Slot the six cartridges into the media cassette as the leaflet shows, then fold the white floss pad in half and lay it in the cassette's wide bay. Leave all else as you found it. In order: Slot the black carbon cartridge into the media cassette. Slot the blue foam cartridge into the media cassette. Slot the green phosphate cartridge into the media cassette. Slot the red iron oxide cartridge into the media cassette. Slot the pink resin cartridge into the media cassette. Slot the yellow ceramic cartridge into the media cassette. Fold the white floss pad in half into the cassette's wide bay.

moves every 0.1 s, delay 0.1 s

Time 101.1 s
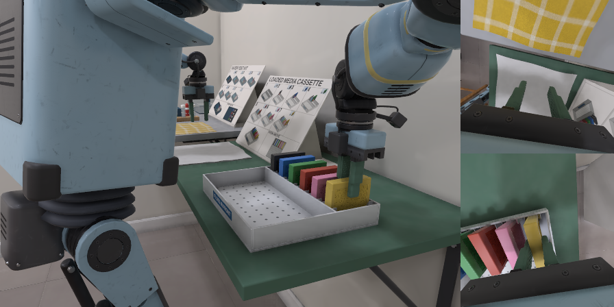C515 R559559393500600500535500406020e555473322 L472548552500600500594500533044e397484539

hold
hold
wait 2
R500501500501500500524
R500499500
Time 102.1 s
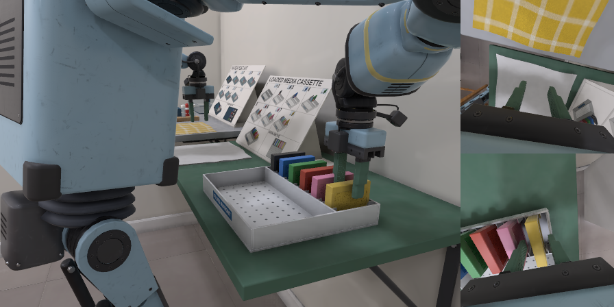C515 R559556393500600500535500406044e554472321 L472548552500600500594500533044e397484539

R485468523499509500500e511494516
R474482539499517500500
R469492547499521500500
R468497549500521501500
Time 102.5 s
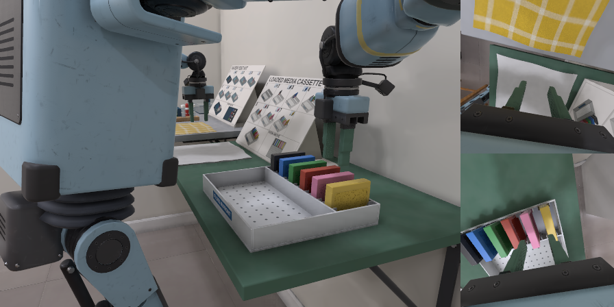C515 R553543403500600500521500402044e559470328 L472548552500600500594500533044e397484539

R467500549500521501500
R467501548500521500500
R467500549500521500500
R467499550500521500500e502508564
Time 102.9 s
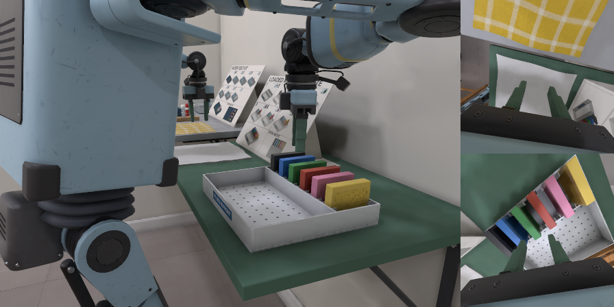C515 R539543425500600500489500401044e567475354 L472548552500600500594500533044e397484539

R467500549501521500500e496507563
R467500549501521500500e491508560
R467500549500521501500
R468500549500521501500
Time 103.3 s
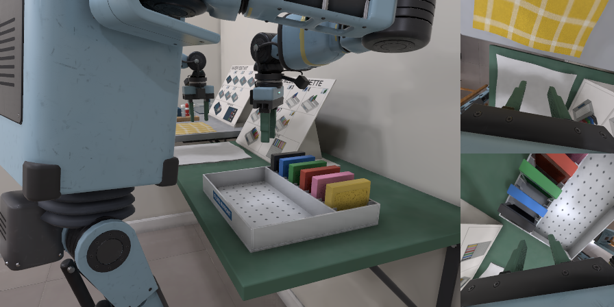C515 R526543444500600500462500407044e566479383 L472548552500600500594500533044e397484539

R467500549500521500500
R467499549501521500500
R467500549501520500500
R468500549500520500500
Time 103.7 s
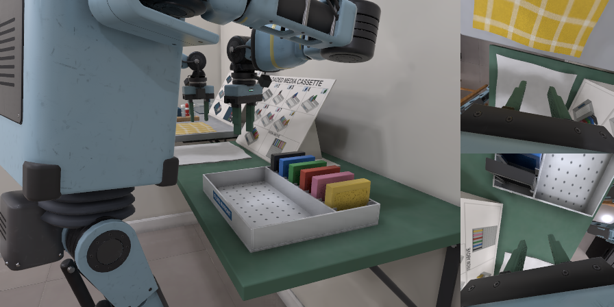C515 R510542469500600499431499427044e556483408 L472548552500600500594500533044e397484539

R468500549500521500500
R468500548501521500500
R471502544501518500500
R476504537501515500500
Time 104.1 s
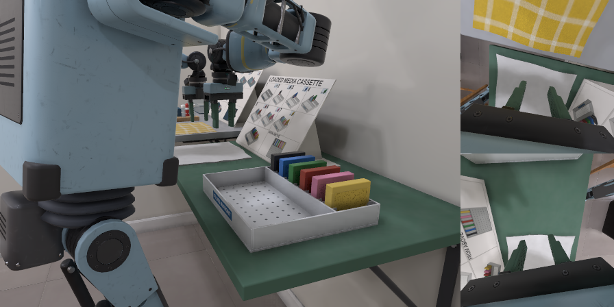C515 R496543491500600499412499452044e539484428 L472548552500600500594500533044e397484539

R486509522501510500500
R496513509
R501510503
R501505500
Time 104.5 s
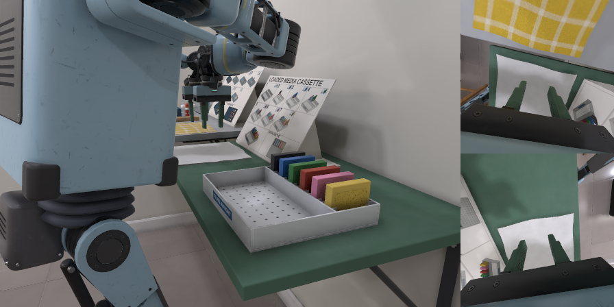C515 R489546502500600500406500467044e528486436 L472548552500600500594500533044e397484539

R501502500
hold
hold
R501508500500500500506 L500508501500500500506
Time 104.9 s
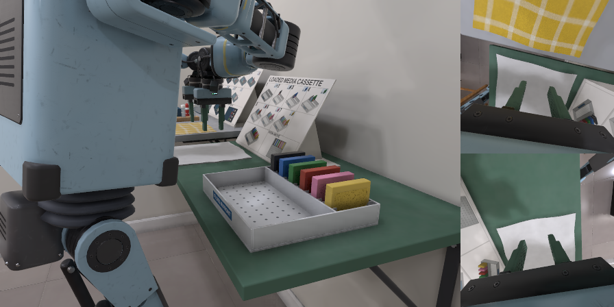C515 R489547502500600500406500466044e528486436 L472548552500600500594500533044e397484539

R502517501 L501517501
R502528501 L501528502
R502534502500501500500 L501534503
R502536501 L501535502
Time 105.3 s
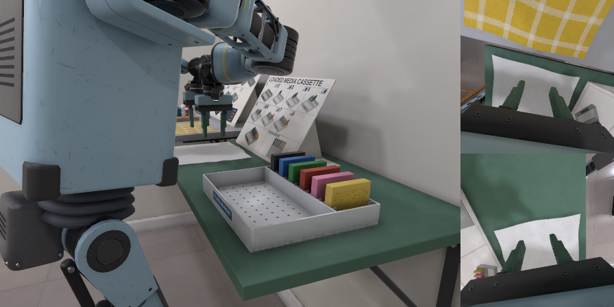C515 R490555502500600500406500466050e527490435 L472555553500600500594500533050e398487539

R502532501 L501531502
R501525501 L501524501
R500518500 L500518500
R500512500 L500512500
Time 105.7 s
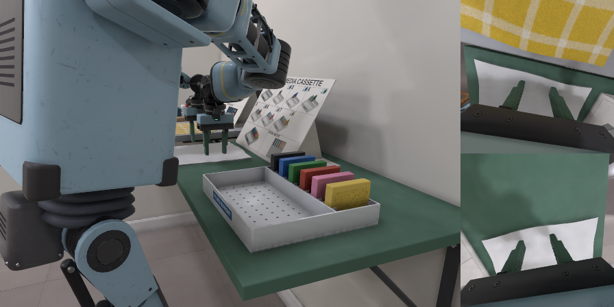C515 R491569503500600500406500467050e523496435 L473568554500600500594501533050e401492537

R500508500 L500509500
hold
R500501500
hold
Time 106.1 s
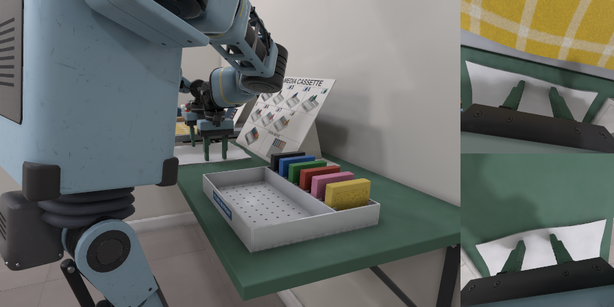C515 R491572502500600500406500467050e522498435 L473572554500600500594500533050e402494536

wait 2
R500502500 L500502500
L500503500
R500503500
hold
